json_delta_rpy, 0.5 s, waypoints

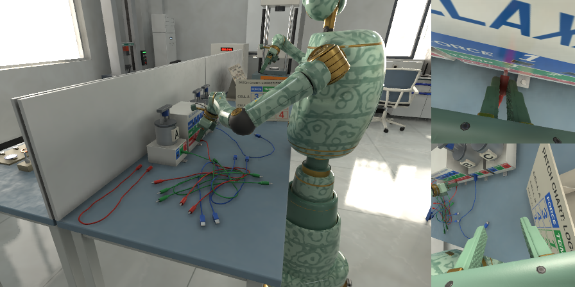R 352 -458 314, 35 55 -75, 26 -83 -49, 50. L 542 116 53, 43 1 -90, 2 -100 0, 12. Base. Camera 122 1119 499, 29 -87 -40, -95 -32 1

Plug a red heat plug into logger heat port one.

{"right": {"position": {"x": 0.4, "y": 0.1, "z": -0.1}}, "left": {"position": {"x": 5.5, "y": -0.3, "z": -0.4}, "rotation": {"roll": 0.0, "pitch": -0.1, "yaw": 0.1}, "grip": 0.00}, "base": {"forward": 0.2, "left": 0.0, "turn_left": 0.0}}
